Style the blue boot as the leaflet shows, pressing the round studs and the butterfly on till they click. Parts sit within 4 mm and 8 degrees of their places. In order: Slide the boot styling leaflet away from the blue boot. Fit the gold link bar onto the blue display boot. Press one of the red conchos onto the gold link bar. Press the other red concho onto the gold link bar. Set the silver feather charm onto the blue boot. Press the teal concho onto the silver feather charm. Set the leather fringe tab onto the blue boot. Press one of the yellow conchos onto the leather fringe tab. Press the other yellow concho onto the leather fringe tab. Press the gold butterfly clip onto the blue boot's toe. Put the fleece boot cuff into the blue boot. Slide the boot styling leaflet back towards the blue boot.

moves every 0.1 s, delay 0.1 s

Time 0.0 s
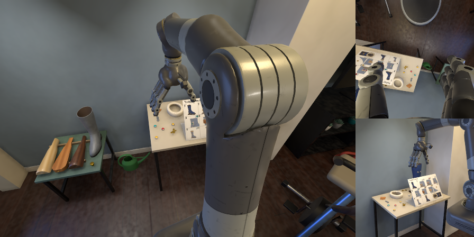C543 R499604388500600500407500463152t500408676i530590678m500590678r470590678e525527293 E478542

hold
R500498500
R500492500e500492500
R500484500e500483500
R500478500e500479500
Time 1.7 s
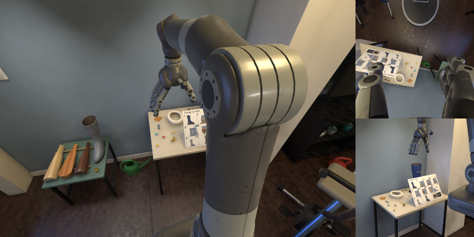C543 R499604388500600500407500463152t500408676i530590678m500590678r470590678e525527293 E478542

hold
B501500499
B505500492
B512500480
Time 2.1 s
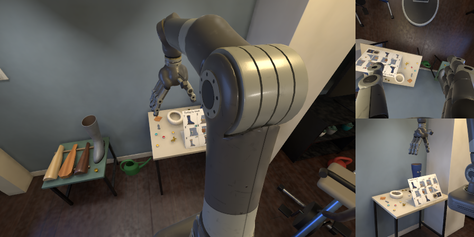C543 R499604388500600500407500463152t500408676i530590678m500590678r470590678e525527294 E478542

B521499466
R501501502 B530499453
B536498444
R501500502 B541498435
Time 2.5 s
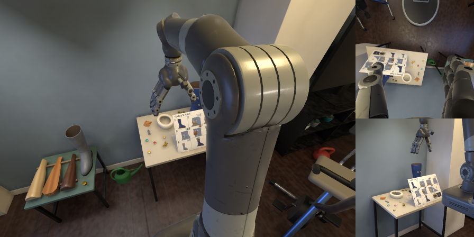C543 R499604388500600500407500463152t500408676i530590678m500590678r470590678e525527291 E478542

B543497432
B545497429
B544497432
B541497436
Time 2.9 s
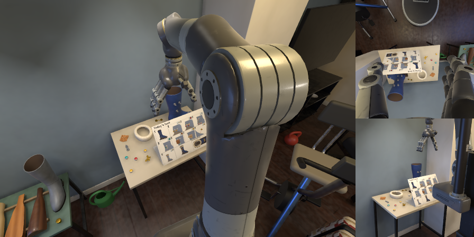C543 R499604388500600500407500463152t500408676i530590678m500590678r470590678e525527291 E478542

B536498444
B530498455
B522499465
B513499479
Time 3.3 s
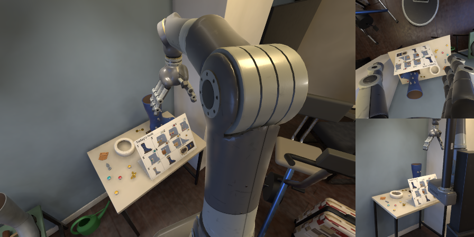C543 R499604388500600500407500463152t500408676i530590678m500590678r470590678e525527292 E478542

R499499497 B507500491
B509500497
B520499495
B533499491
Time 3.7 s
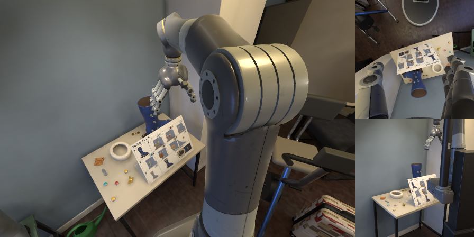C542 R499603389500600500407500463152t500408676i530590678m500590678r470590678e525527293 E478542

B545499491
R499501502 B553499490
B558499488
B560499486
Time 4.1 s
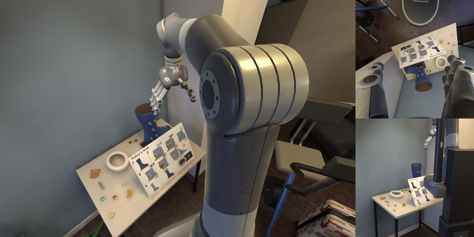C543 R499604388500600500407500463152t500408676i530590678m500590678r470590678e526527290 E478542

B558499486
B553499487
B545499489
B535500492
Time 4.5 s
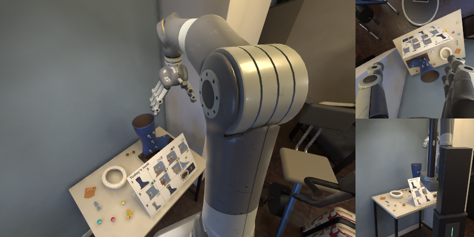C543 R499604388500600500407500463152t500408676i530590678m500590678r470590678e526527290 E478542

B522500496
B509500498
hold
hold
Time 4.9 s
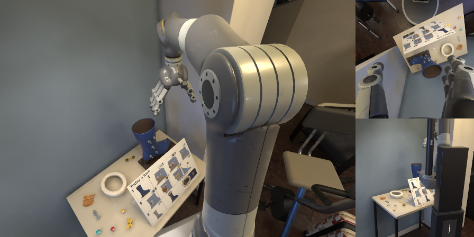C543 R499604388500600499407500463152t500408676i530590678m500590678r470590678e525527293 E478542

hold
hold
hold
hold
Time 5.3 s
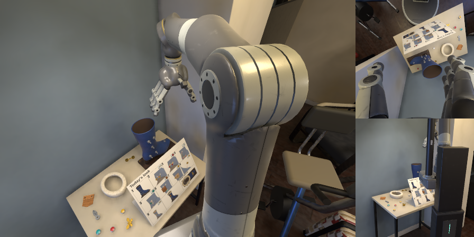C543 R499604388500600500407500463152t500408676i530590678m500590678r470590678e525527293 E478542

hold
hold
E502501
E519512
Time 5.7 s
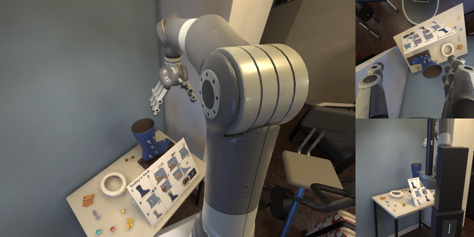C543 R499604388500600500407500463152t500408676i530590678m500590678r470590678e525527293 E478542

E547529
E576547
E590555
E582551
